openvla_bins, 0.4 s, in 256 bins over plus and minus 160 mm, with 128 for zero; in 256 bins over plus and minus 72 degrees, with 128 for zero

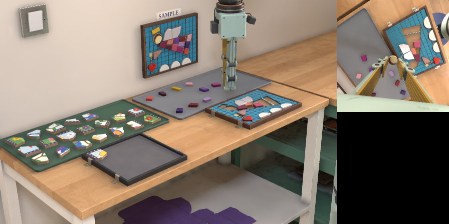R 202 -106 1881, 3 91 41, 11 41 -91, 36. Camera 723, -2 -92 -39

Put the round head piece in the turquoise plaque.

124 157 76 127 112 121 47
